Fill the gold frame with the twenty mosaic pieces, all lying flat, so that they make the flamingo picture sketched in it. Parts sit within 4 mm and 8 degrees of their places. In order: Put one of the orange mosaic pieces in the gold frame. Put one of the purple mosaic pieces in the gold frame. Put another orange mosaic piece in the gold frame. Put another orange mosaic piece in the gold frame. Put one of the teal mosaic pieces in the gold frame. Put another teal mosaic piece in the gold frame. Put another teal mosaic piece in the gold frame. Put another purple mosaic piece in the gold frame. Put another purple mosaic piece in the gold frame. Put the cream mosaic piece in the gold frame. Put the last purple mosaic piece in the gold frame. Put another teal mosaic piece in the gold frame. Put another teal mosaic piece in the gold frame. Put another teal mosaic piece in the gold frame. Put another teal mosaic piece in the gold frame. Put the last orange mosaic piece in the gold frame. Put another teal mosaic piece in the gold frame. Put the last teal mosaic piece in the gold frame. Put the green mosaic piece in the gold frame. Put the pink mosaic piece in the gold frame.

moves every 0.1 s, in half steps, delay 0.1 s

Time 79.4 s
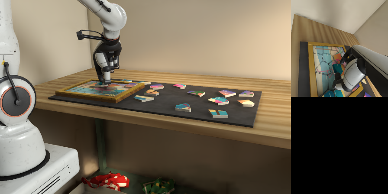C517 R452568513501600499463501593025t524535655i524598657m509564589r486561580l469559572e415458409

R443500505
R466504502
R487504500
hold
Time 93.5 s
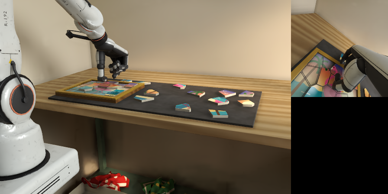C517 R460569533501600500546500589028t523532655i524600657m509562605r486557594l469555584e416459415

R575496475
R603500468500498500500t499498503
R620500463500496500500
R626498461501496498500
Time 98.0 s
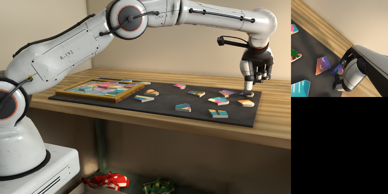C517 R592575492500600500536500593028t522531658i523600657m509562602r486557591l470556582e487503428

Rr500500496
Rm500500496r500501496l501501497
Rm500500496r500501496l500501497
hold
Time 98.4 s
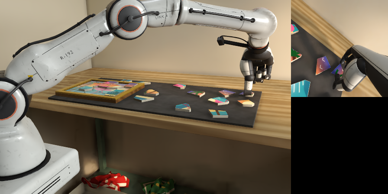C517 R592575492500600500536500593028t522532658i523600657m509562597r486557586l470557578e487504428

R498498499m500500496r499501496l500501497
R498496499m500500496r499501496l500501497
R498492499
R498482499m500501497r500502498l500501498
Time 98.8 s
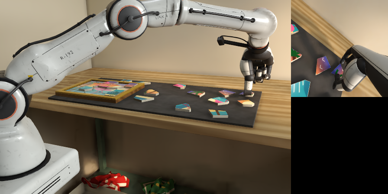C517 R592575492500600500536500593028t522532658i523600657m509562592r486559582l469559574e487504428

R496470500
R486464502500502500500
R474466508500506500500
R456478515500512500500
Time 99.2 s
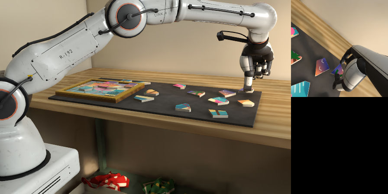C517 R591570492500600500536500593029t522532658i523600657m509563589r486560580l469560572e485501428

R436490519500516500500
R418496524500518500500
R405496529500522500500
R395496533498526499500
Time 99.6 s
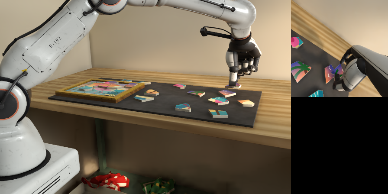C517 R579568497500600500547500589029t522532658i523600657m509563589r486560580l469560572e473486428

R388498534498528499500
R381498538500528500500
R387498536500528500500
R395498533497526501500
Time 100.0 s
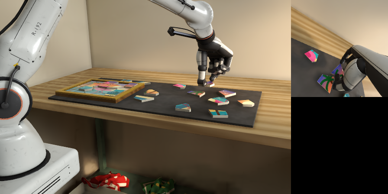C517 R555568505500600501564499577029t522532658i523600657m509563589r486560580l469560572e452471427

R400500531499524502500
R407498530499522502500
R412498530499522502500
R410498529499522502500
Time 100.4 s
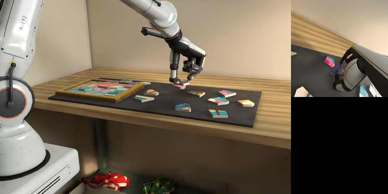C517 R534568512501600501577499563029t522531658i523600657m509563589r486560580l469560572e437464425

R410500529499524502500
R404500531499526502500
R391500536498528504500
R381498538499530502500
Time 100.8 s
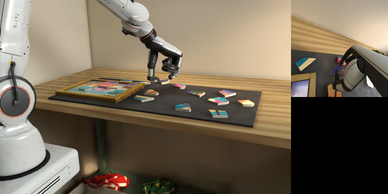C517 R514568519501600501587499548029t522531658i523600657m509563589r486560580l469560572e428462424

R379496539499530502500
R379496539498530504500
R379498539498532504500
R379500539498532504500
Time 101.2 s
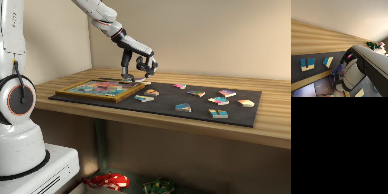C517 R488567527501600501596498528029t522531658i523600657m509563589r486560580l469560572e421461425

R379500539498532504500
R386500538498530504500
R399502533498526504500
R423504524498520505500
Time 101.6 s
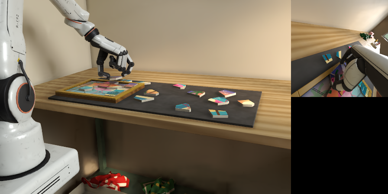C517 R463567536502600501600498504029t522531658i523600657m509563589r486560580l469560572e416463434

R449506514498512505500
R473506507498506504500
hold
hold
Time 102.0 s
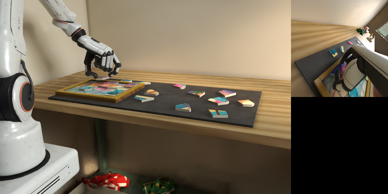C517 R450568540502600500600498494029t522531658i523600657m509563589r486560580l469560572e413466441

hold
hold
R500502496501500503500
R500506496
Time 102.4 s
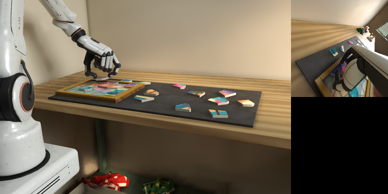C517 R450568540501600500600499494029t522531658i523600657m509563589r486560580l469560572e414466441

R500510496499500502500
R501512498
R501508498
R501504498t502506498i501495498
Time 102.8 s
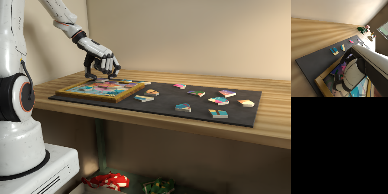C517 R450570540499600500600501494029t522531658i523600657m509563589r486560580l469560572e414466441

Rt500502499i500498499
Rt500499501i500501500
Rt498499502i500502500
Rt498499502
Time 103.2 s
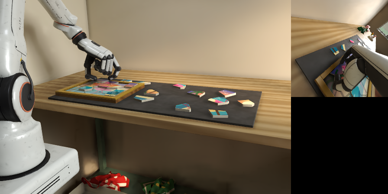C517 R450571540499600500600501494029t523531658i523600657m509563589r486560580l469560572e414466442

Rt500499500i499503502m500499506r500500504l501498504
Rt501500498i499501502m500498510r500498505l500498504
Rm500497511r500496506l501497508
R499492497m500500509r500498507l500499505
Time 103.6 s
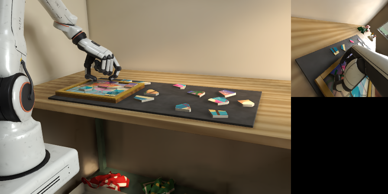C517 R450571540499600500600501494031t522530659i523603658m509562594r486559583l469558575e414466442

R502486496m500501506r500499506l500500505
R512482492m500501504r500501505l500500502
R525484483500498500500t501503497i501497498m500500503r500500505l501499504
R548490471t500501499i500499499r500500503
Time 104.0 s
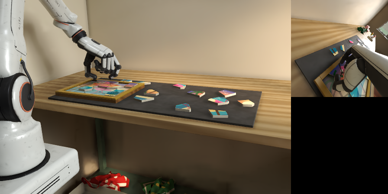C517 R451569540499600500600501494030t522530658i523603659m509562604r486557591l469557581e414466441

R569496459500498500500t500504499i500496499m500500499r499500500l501499501
R590498447500496500500t501503499i501497499m500501500r500500501l501500501
R606498436501494498500t500501500i500498499m500500499r500500499
R613498435501494498500t500499498i500499499m500500501r500500501l500500501
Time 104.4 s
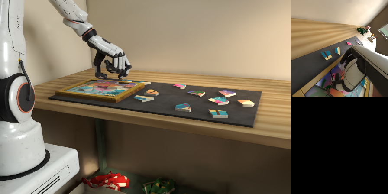C517 R465568532499600500600501496025t523534656i523599657m509562605r486557593l470556584e417463434

R614498433501496498500t500498500i500498499
R611498434501496498500t500502500i501495499m500500498r500500498l500500498
R612498433499496497500t501502500i500500501m500500501r500500501l501500500
R613498435499496497500i500502500m500500501r500500501
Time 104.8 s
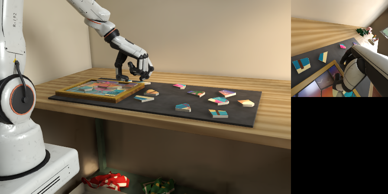C517 R489568518498600500600502501024t523533655i524596656m509562605r486557593l470556584e421461425

R612498437500496496500r500500501l500500501
R611496434502496496500i500501500
R611496434502496496500
R613496435500496496500
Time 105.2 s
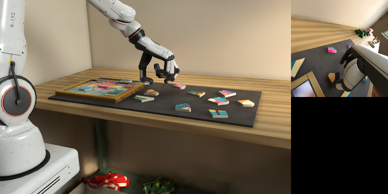C517 R510568505498600500600502504023t524535655i524598656m509562606r486557594l470556584e425461421

R612498437499496497500
R612500437499496497500
R613498435500496496500
R613498435500496496500
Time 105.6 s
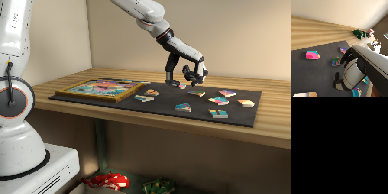C517 R538568490498600500600502508023t524535655i524598657m509562606r486557594l470556584e433462421

R611498436500496496500
R613498435500496496500
R611498436501496498500
R598498444501496498500
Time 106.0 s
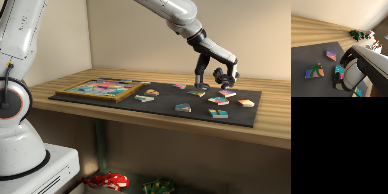C517 R562568476499600500599501512023t524535655i524598657m509562606r486557594l470556584e445466422

R581502453500496496500
R554510470
R532516482
R514512493
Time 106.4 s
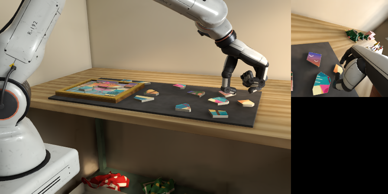C517 R580569465499600500599501515023t524535655i524598657m509562606r486557594l470556584e456471421

hold
hold
hold
hold
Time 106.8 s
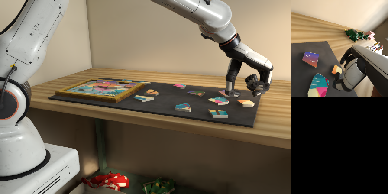C517 R582571464500600500599500515023t524535655i524598657m509562606r486557594l470556584e458472421

hold
R495498502
hold
hold
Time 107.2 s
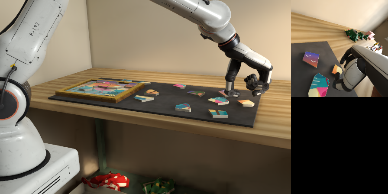C517 R581571465500600500599500515023t524535655i524598657m509562606r486557594l470556584e458472421

hold
R498504499
R498512499500498500500
R498518499
R498518499
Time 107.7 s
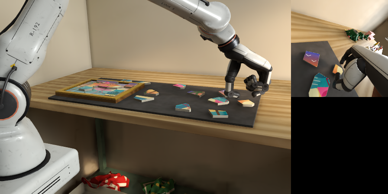C517 R581572465500600500599500515023t524535655i524598657m509562606r486557594l470556584e458472421

R498512499
R498508499
hold
hold
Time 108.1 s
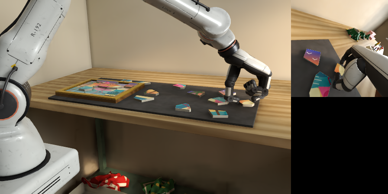C517 R581576465500600500599500515023t524535655i524598657m509562606r486557594l470556584e459473422

hold
Rt500506500i500495500
hold
Ri500495500
Rt500498500i500499500
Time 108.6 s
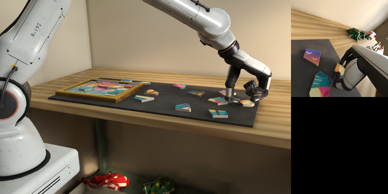C517 R581576465500600500599500515018t524539655i524595657m509562606r486557594l470556584e459473422

Rt500501498i500496498m500500498r500500499l501500499
Rt500504497i501494497m500499495r500500496l501500496
Rt501504498i501494498
Rt501506498m500500495r500500496l501500496
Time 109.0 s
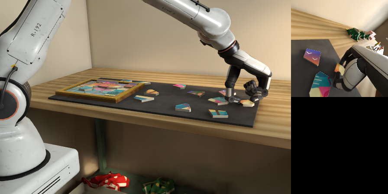C517 R581576465500600500599500515018t524538654i524594656m509561604r486557592l470556583e459473422

Ri501494498m500500495r500500496l501501496
Rt500507498i501493498r500500496
Rt500508498i501492497m500500496r500501496l500501497
Rm500500496r500501496l500501497
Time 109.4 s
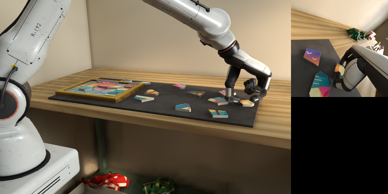C517 R581576465500600500599500515018t524538654i524593656m509561597r486557587l470557578e459473422

Rt501509497i502491497m500500496r500501496l500501497
R498490499m500501496l500501497
R498474499r499501497
R493462501500504500500m500502498r499502498l500501498
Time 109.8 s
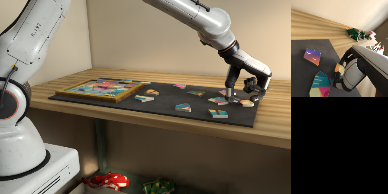C517 R581576465500600500599500515018t524538655i525593657m509561592r486557582l470558574e459473422

R482462505500510500500
R463474514500520500500m500502498r500502499l500501499
R443488524500532500500
R424496531499542502500r500502499
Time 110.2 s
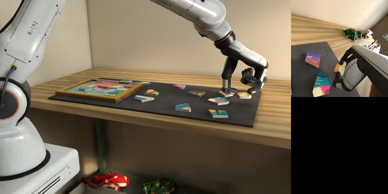C517 R578569466500600500600500507019t524538655i525593657m509563590r486559580l469559573e454470422

R411498536499552502500
R405498540497556501500
R397500543497560501500
R391500545499564502500
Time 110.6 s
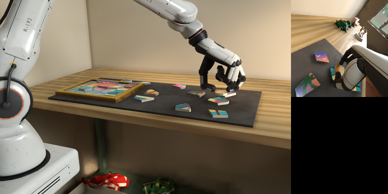C517 R560568474500600501596500471019t524538655i525593657m509564589r486561580l469560572e445467426

R387502545498566504500
R387502545498566505500
R386502547498566505500
R389502546498564505500
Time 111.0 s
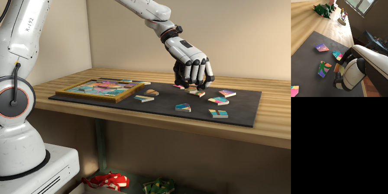C517 R537568484502600501571500429019t524538655i525593657m509564589r486561580l469560572e441468433

R389502546499564506500
R386500547500566504500
R386498547500566504500
R389498546499566506500
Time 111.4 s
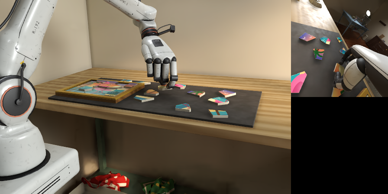C517 R513568494502600501529500404019t524538655i525593657m509564589r486561580l469560572e440472444

R390498544499566506500
R390500542500564504500
R401500538502556505500
R422502530502546505500
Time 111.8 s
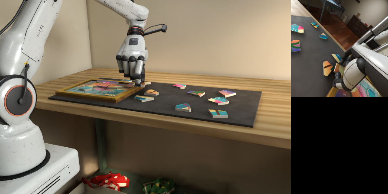C517 R490567504502600499480500402019t524538655i525593657m509564589r486561580l469560572e439476451

R447504520502532505500
R466506511500520504500
hold
R496502500
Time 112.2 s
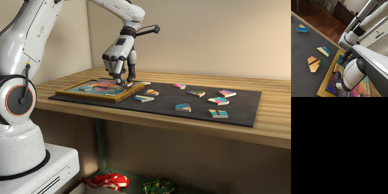C517 R477568509501600499456500410019t524538655i525593657m509564589r486561580l469560572e439478454

hold
R498498499502500501500
hold
hold
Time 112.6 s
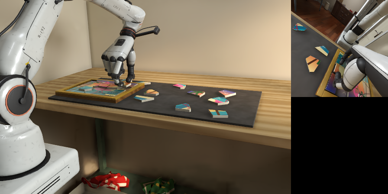C517 R476568509500600499455500411019t524538655i525593657m509564589r486561580l469560572e439478454

hold
hold
R502500496
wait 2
R501498498
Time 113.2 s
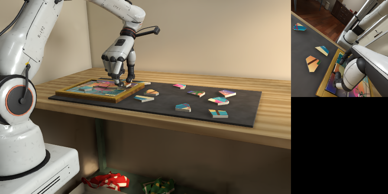C517 R477569509500600500455500411019t524538655i525593657m509564589r486561580l469560572e439478454

R501502498500502500500
R502508496
R502510496499502502500
R501510498
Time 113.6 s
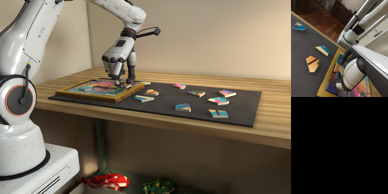C517 R477570509500600499454499411019t524538655i525593657m509564589r486561580l469560572e439478454

R501508498
R501506498t501507498i500494497
Rt500502499i500498499
Rt500499500i500501500
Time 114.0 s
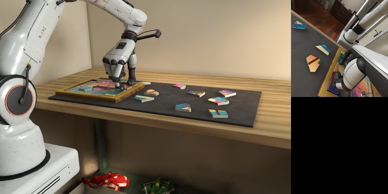C517 R477572509499600499454499411019t524538655i524593657m509564589r486561580l469560572e440479455

Rt500498500
Ri500503500
Rm500499505r500499502l501498503
Rm500498510r500495505l501497504
